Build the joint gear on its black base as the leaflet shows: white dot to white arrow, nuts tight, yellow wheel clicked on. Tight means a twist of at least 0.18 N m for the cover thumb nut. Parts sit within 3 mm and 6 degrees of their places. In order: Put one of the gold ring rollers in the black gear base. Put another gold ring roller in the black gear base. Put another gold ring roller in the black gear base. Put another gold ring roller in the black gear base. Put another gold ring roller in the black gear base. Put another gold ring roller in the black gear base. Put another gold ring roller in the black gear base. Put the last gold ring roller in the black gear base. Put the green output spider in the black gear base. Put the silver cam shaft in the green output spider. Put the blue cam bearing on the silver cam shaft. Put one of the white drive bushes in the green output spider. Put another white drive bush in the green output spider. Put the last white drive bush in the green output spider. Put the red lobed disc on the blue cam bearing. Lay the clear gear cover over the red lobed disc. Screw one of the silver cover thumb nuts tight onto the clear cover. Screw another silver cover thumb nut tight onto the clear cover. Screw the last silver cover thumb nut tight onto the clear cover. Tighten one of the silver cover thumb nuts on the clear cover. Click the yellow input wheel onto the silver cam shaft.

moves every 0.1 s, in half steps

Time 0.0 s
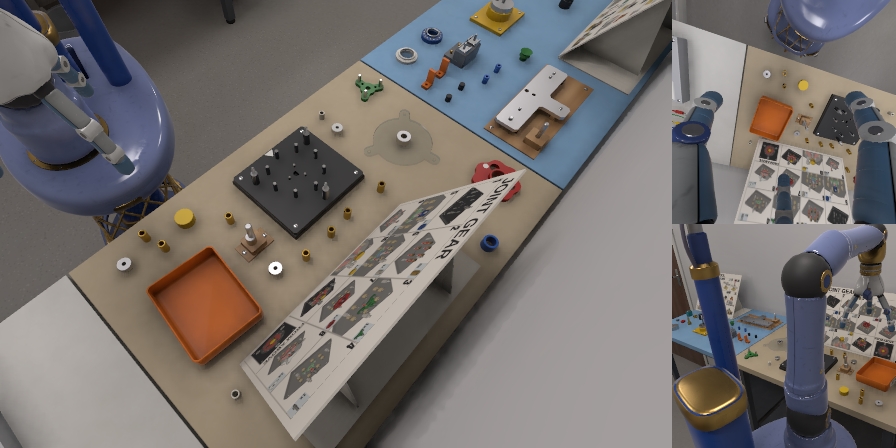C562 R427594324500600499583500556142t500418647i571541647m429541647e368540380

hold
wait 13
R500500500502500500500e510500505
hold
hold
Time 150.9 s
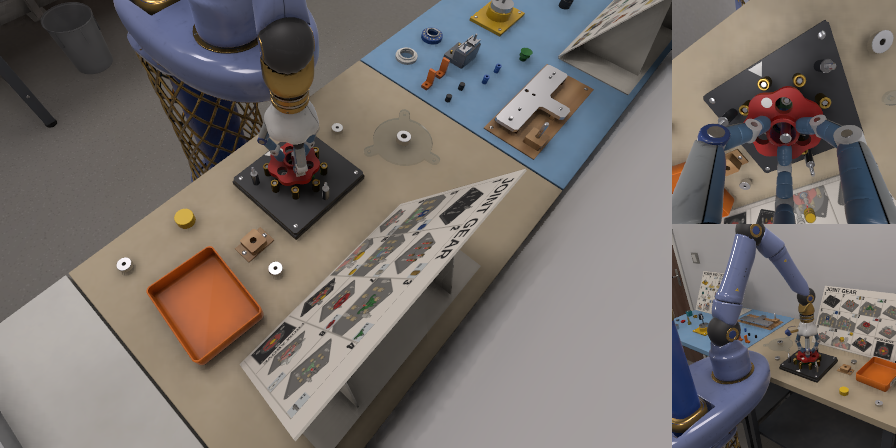C562 R487653363498600502598503481031t500474646i520512645m482512645e472524407

R500518500t500521490i480483487m520487488
R498520500
R498520500
R500512500
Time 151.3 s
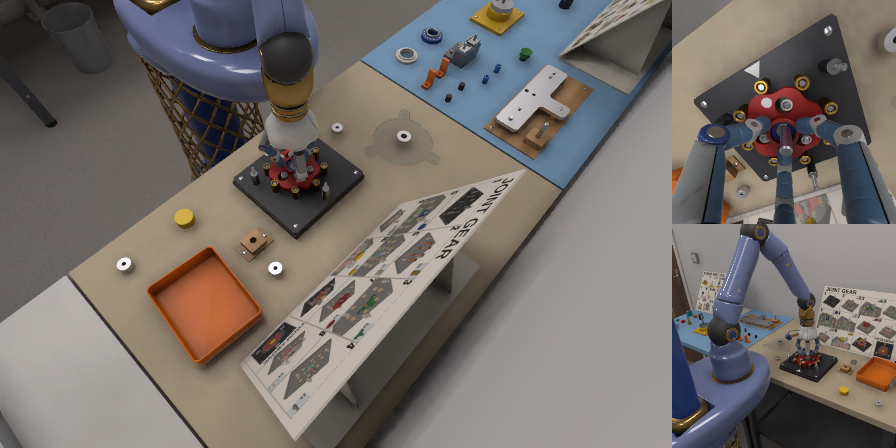C562 R487657363498600501598502482031t500474646i520512645m482512645e474526404

R500504500
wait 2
Rt500516493i484487491m515490492
Rt500506498i494495498m505496498
Rt500499500i501500500m499500500
Rt500499500i501500500m499501500
Rt500499500i501501500m499501500
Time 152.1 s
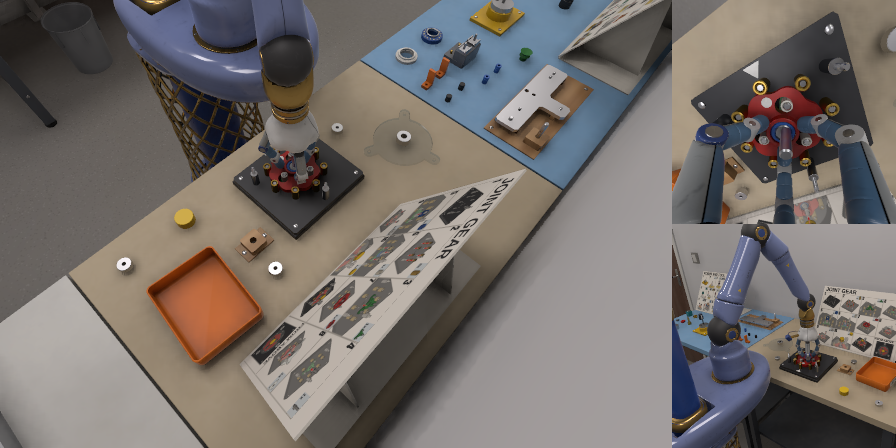C562 R487658363498600501598502482036t500472646i522513646m480512645e474527403

Rt500498500i502501500m499501500
Rt500495500i506503500m494503500
Rt500494500i508504500m491504501
Rt500496500i506503501
Rm493503502
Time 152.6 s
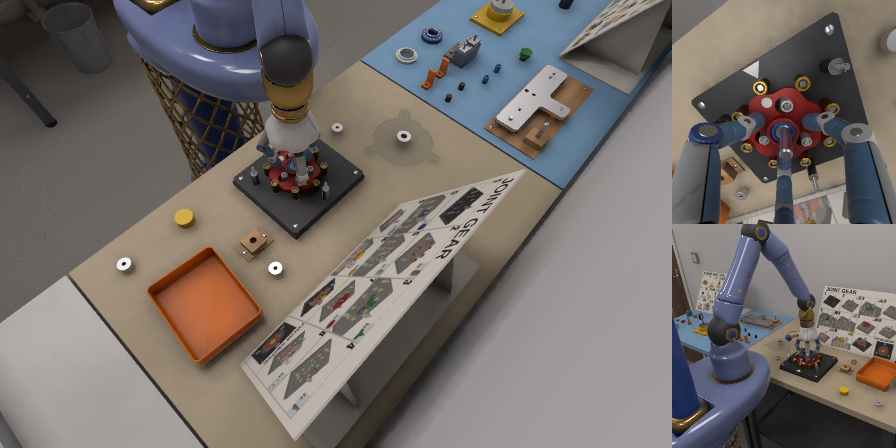C562 R487658363498600501598502482048t500466646i528516646m475515645e474527403

Rm493503501
Rm494503501
Rm494503501
hold
Rm496502502
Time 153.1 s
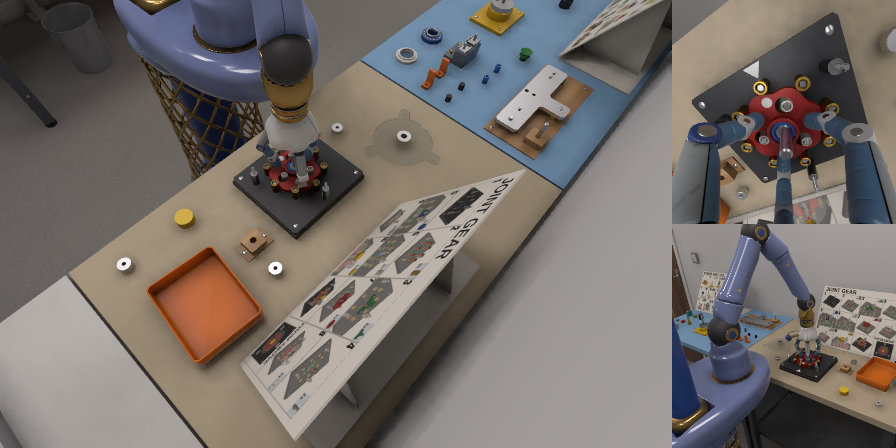C562 R487658363498600501598502482053t500466646i529517646m469518646e474526404

R500498500
R500482500i501500501m498501502e501494516
R502462500i501500500
R514446505m502499500
